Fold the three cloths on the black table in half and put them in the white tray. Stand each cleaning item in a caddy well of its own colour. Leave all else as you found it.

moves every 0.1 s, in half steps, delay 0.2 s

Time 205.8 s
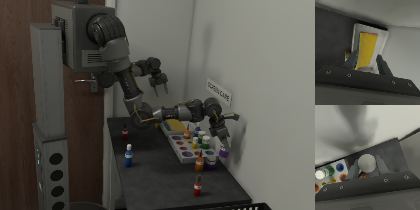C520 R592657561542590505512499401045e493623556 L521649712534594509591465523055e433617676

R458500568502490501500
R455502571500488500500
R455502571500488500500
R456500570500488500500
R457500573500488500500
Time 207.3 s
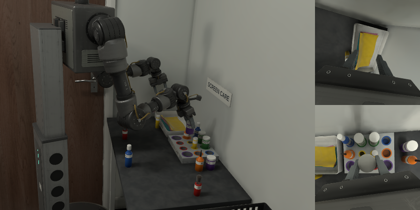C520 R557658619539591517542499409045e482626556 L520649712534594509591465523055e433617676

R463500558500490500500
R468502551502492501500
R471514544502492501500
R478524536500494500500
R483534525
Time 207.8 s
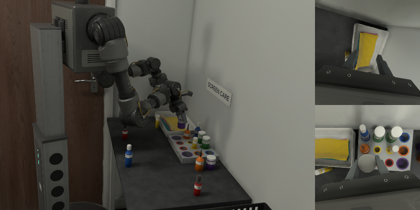C520 R547659635537591520549500413045e484625561 L520649712534594509591465523055e433617676

R491542515500498500500
R495546506
R499546502
R498540499
R498532499
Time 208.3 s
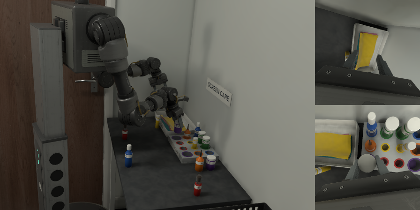C520 R544670640536591521551499414045e482626564 L520649712534594509591465523055e433617676

R498524499
R500516500
R501508498
hold
hold
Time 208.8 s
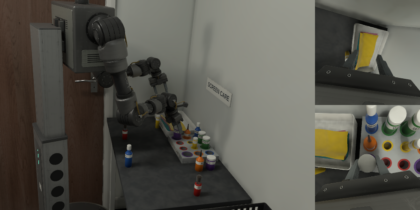C520 R544677640536591521551500414045e480626564 L520649712534594509591465523055e433617676

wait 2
R497502500
R496504499
R494504498
R496506499
R498508499
R500508500
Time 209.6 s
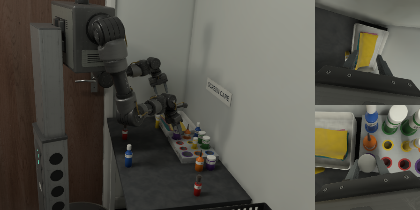C520 R544678639536591521551500414045e480626564 L520649712534594509591465523055e433617676

R500508500
R500510500
R500512500
R500514500
R498516499
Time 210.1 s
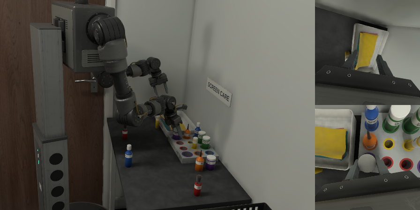C520 R544681639536591521551500414045e480626564 L520649712534594509591465523055e433617676

R500514500
hold
hold
hold
R500500500500500500510
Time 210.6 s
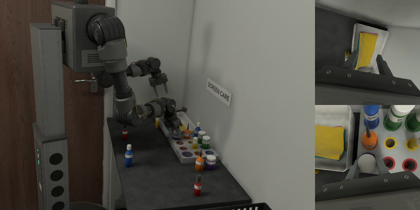C520 R544684639536591521551500414045e479626565 L520649712534594509591465523055e433617676

hold
hold
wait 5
R496492499
R491484495
R489476491
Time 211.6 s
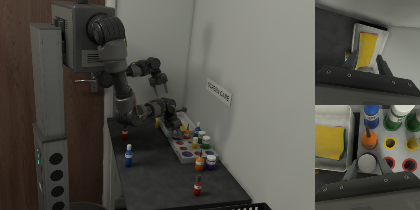C520 R544684639536591521551500414055e479626565 L520649712534594509591465523055e433617676

R489472491
R488470493
R488470493
R486466492
R484462488500500500496
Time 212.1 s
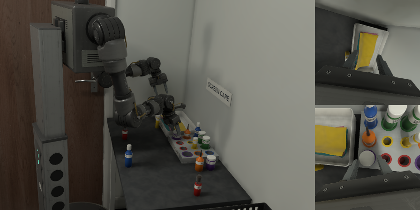C520 R541678638536591521551500414055e479627561 L520649712534594509591465523055e433617676

R482458481
R484460468500504500500
R493472450500510500500
R504488435500512500500
R513496424500514500500
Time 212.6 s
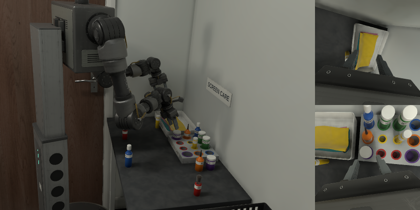C520 R537667633537591521550500414051e480627554 L520649712534594509591465523055e433617676

R515498415500516500500
R514500413500518500500
R516500414500518500500
R516500414498518499500
R516500414498518499500
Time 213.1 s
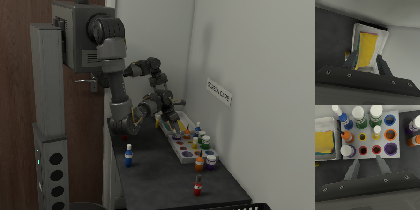C520 R539665612539591516538500408051e475627540 L520649712534594509591465523055e433617676

R516500414500518500500
R516500414500518500500
R516500414498518499500
R516498414498518499500
R516500414500518500500
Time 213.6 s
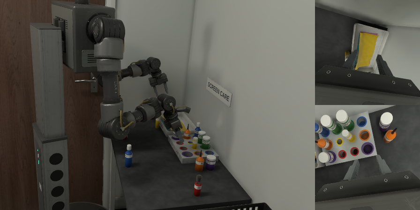C520 R543665589541591509522500402051e465628532 L520649712534594509591465523055e433617676

R516500414500518500500
R514500413498518499500
R514500413498518499500
R515500411500518500500
R517500412500518500500
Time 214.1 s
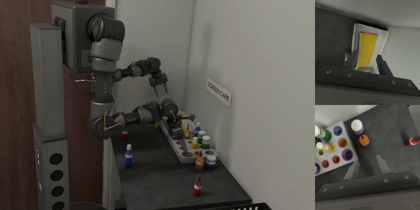C520 R546665565542591503506500400051e452629538 L520649712534594509591465523055e433617676

R517500412498518499500
R517500412498518499500
R516500417498518499500
R514500420499518502500
R513502427499516502500
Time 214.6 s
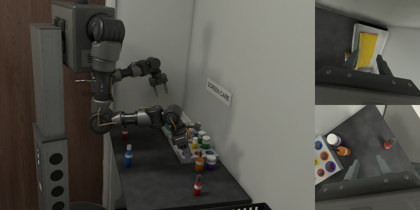C520 R550665542542591496490500401051e451630553 L520649712534594509591465523055e433617676

R512508439500512500500
R511522456498508499500
R511536473498506499500
R509540485
R506536495e511498511
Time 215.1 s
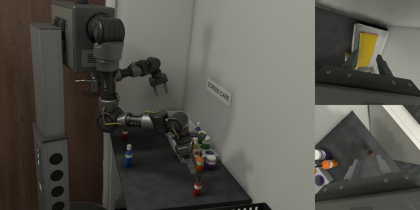C520 R553668524541591490477500403051e459630558 L520649712534594509591465523055e433617676

R504528498e507498510
R503520500
R502510501
hold
hold
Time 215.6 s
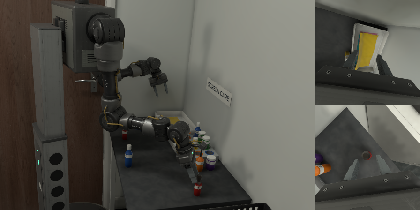C520 R555676522541591489476500403051e462629560 L520649712534594509591465523055e433617676

hold
hold
R504508498
R507516498
R510522497
R511528496
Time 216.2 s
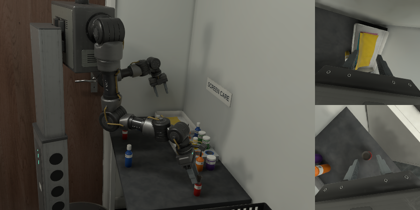C520 R555677522541591489476500403051e462629560 L520649712534594509591465523055e433617676

R512528497
R512528497
R510522497
R507516498
R503508500
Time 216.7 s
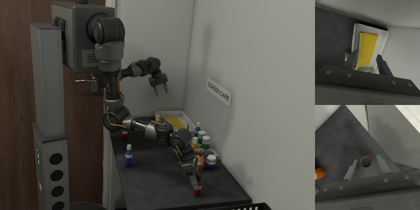C520 R558685521541591489476500403051e466629559 L520649712534594509591465523055e433617676

hold
hold
R500500500500500500495
hold
R500500500500500500495
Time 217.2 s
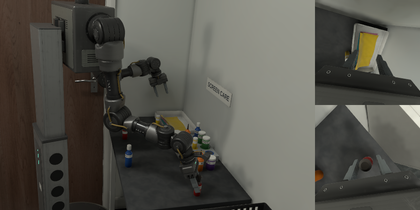C520 R559687521541591489476500403051e467629559 L520649712534594509591465523055e433617676

hold
R500500500500500500495
hold
R500498500500500500495
hold
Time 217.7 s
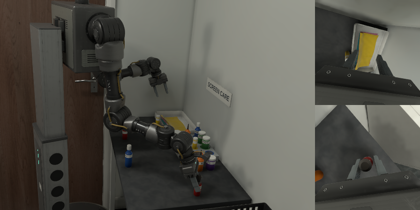C520 R559687521541591489476500403037e467629559 L520649712534594509591465523055e433617676

R500500500500500500495
hold
R500500500500500500495
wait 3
R500492500
R500484500
R500474500
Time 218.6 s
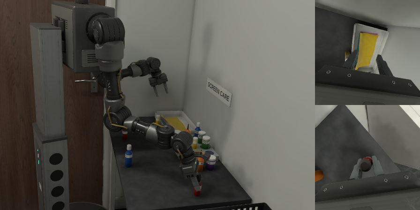C520 R559687521541591489476500403028e467629559 L520649712534594509591465523055e433617676

R500466500
R499460502
R498454506
R494458521500496500500
R491468541500492500500
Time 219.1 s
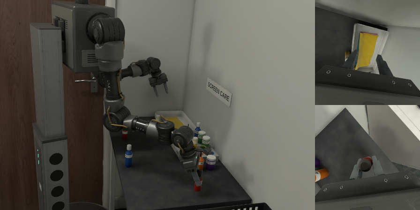C520 R559679521541591489476500403028e466629559 L520649712534594509591465523055e433617676

R487484560500488500500
R484494571500486500500
R483500578500486500500
R482500579502484501500
R481500581502484501500
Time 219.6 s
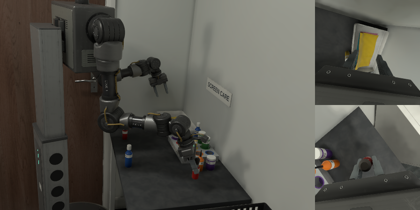C520 R557672533542591492484499401028e459630557 L520649712534594509591465523055e433617676

R482500582500484500500
R483502581500484500500
R485500582501484498500
R487498583503484500500
R488500581502482501500
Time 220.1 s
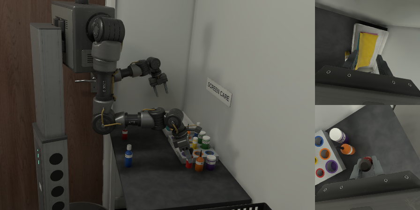C520 R552673555542591498498499400028e452630551 L520649712534594509591465523055e433617676

R491500584500482500500
R495500582500482500500
R501500581502482501500
R502500582502482501500
R502498582500482500500
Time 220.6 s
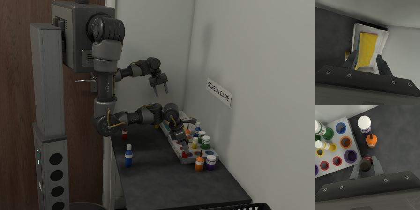C520 R550673577542591505514499401028e456630547 L520649712534594509591465523055e433617676

R505498579500482500500
R505498572500484500500
R504498566500486500500e519498537
R503500555500488500500e512498537
R501504548502490501500e507498530
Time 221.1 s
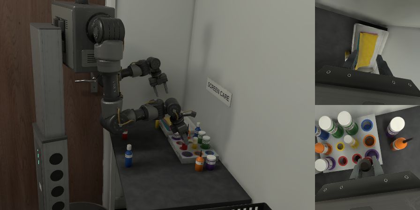C520 R551673598540591512530499405028e464630552 L520649712534594509591465523055e433617676

R501512531500492500500e500500523
R499522514e493500520
R501522506e489500514
R500516500
R500508500
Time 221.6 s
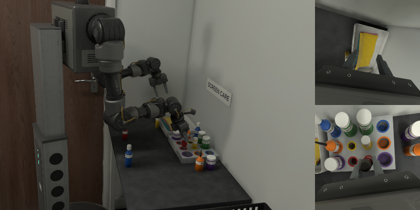C520 R552676609539591515537499407028e466629560 L520649712534594509591465523055e433617676

hold
hold
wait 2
R498502499
R496504499
R496506499
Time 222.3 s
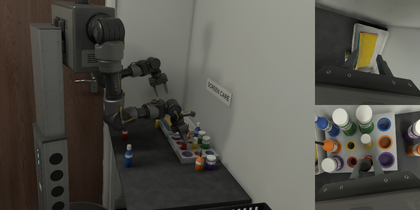C520 R552678609539591515537499407028e465629561 L520649712534594509591465523055e433617676

R497508500
R500510500
R500510500
R500510500
R498510499
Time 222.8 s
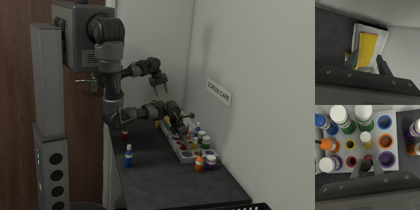C520 R551680609539591515537499407028e464629562 L520649712534594509591465523055e433617676

R498512499
R500514500
R500516500
R500512500
R500506500
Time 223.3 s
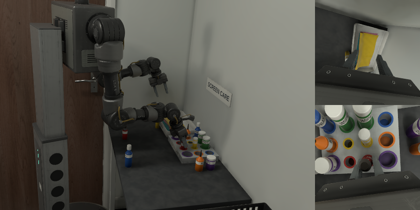C520 R551684609539591515537499407028e463629563 L520649712534594509591465523055e433617676

hold
hold
R500500500500500500510
hold
hold
hold
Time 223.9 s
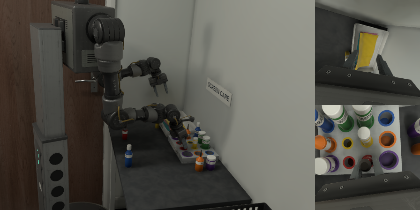C520 R551685609539591515537499407028e463629563 L520649712534594509591465523055e433617676

hold
hold
R496492499
R492484497
R489476494
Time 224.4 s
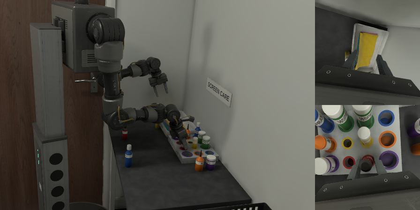C520 R551685609539591515537499407038e463629563 L520649712534594509591465523055e433617676

R486470495
R486468495
R491466495
R492464497
R492460497
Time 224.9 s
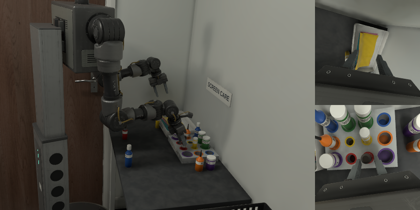C520 R548678608539591515537499407038e462630559 L520649712534594509591465523055e433617676

R492452497
R492448497
R492452497
R494460498
R496470499
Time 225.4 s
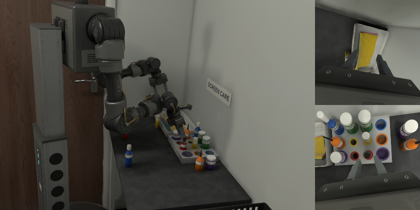C520 R546666607539591515537499407038e470629549 L520649712534594509591465523055e433617676

R497478500
R497490500
R498496499
hold
hold
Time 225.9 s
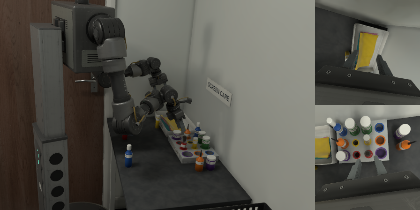C520 R545659606539591515537499407038e479627542 L520649712534594509591465523055e433617676

B500500499
B500500491
B500500476
L502500497 B500500459
R501500496 B500500445
L503498495 B500500436
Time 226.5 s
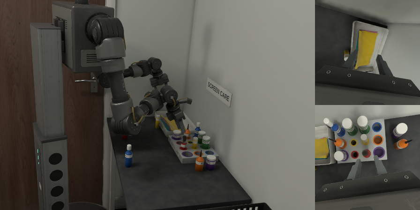C520 R545659602540591514534499406038e477627540 L524649709534594508592465520055e436617675

B500500433
B500500436
B500500443
B500500454
B500500469
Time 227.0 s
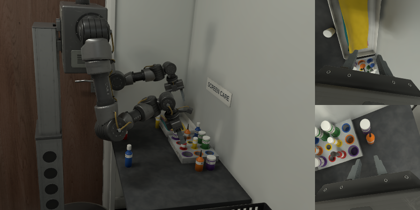C520 R542659570542591505512499401038e462627525 L547649678535594500594465499055e453617667

L499500502 B500500486
R501500504 L498500506
hold
hold
hold
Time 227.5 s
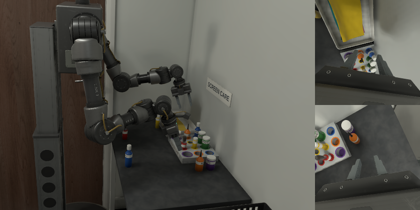C520 R539659557542591500502500400038e454627520 L554648664535594496593465489055e460617662

hold
L496500501502502501492
L492502506502506499500
L487502509504510499500
L481502507506514500500
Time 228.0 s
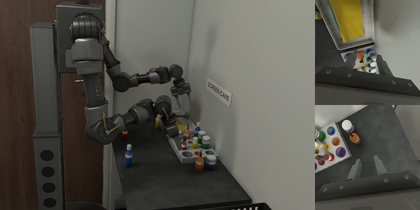C520 R539659557542591500502499400038e455627520 L553648665534594497593465489055e459617662

L479504508508516500500
L476506511511520499500
L471504514511524499500
L466506515513524500500
L466506517513526500500
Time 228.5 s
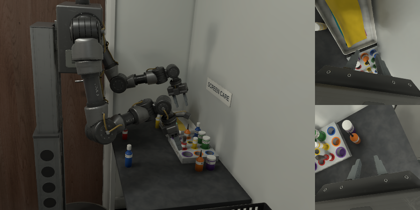C520 R539659558542591500502499400038e455627520 L548649667535594498590466474047e455620664

L464506516513526500500
L464506514513526500500
L466506515513526500500
L466506517513528500500
L466506517515528500500
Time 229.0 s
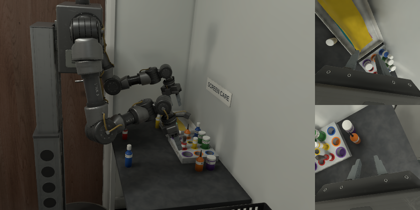C520 R539659558542591500502499400038e455627520 L539651672536593501581470449047e446624665

L466506517515526500500
L466506517513526500500
L466506515513526498500
L466506515513526498500
L464508516513526500500
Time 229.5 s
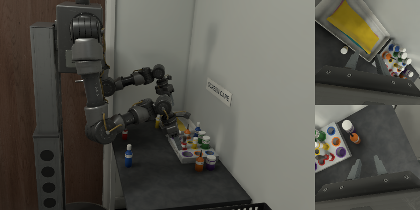C520 R539659558542591500502499400038e455627520 L530652676537593503564477427047e437627665

L466506517513526500500
L466506515515528500500
L466506515515528500500
L466506515513526500500
L466508515513526500500
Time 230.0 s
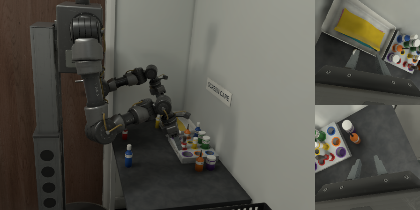C520 R539659558542591500502499400038e455627520 L521654680539592506543487411047e428629663

L468512515513526500500
L471522514513524500500
L482538511508516500500
L495550509504508499500
L503550505
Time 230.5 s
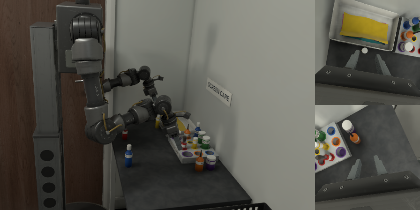C520 R539659558542591500502499400038e455627520 L512658684541591507520498402047e420630658

L506542502
L504530501
L502520501
L501510498
hold
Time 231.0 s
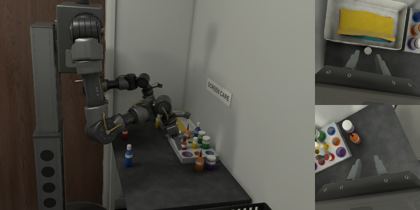C520 R539659558542591500502499400038e455627520 L512669686542591507517500401047e414630669

hold
hold
hold
L504506499
L508516500
L510524501
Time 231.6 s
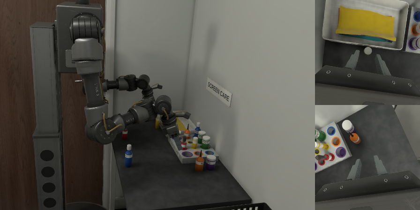C520 R539659558542591500502499400038e455627520 L512671686542591507517500401047e414630670

L512528502
L514528502
L512526502
L510522501
L506518500
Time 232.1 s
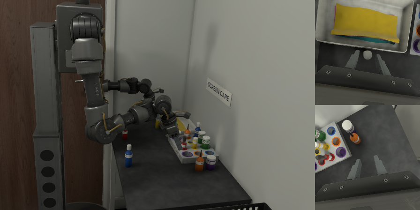C520 R539659558542591500502499400038e455627520 L516677686542591507517500401047e415629675

L504510501
hold
hold
hold
hold
L500498500500500500495
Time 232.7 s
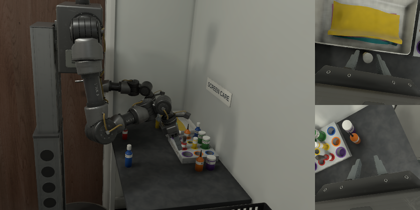C520 R539659558542591500502499400038e455627520 L517681686542591507517500401047e417629677

hold
L500500500
hold
L500500500500500500495
hold
L500500500500500500495
hold
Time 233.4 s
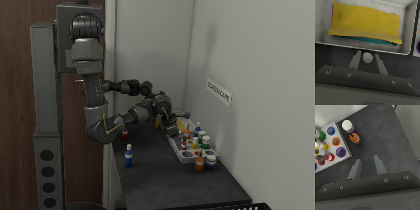C520 R539659558542591500502499400038e455627520 L517681686542591507517500401037e417629677

L500500500500500500495
hold
L500500500500500500495
hold
L500500500500500500495
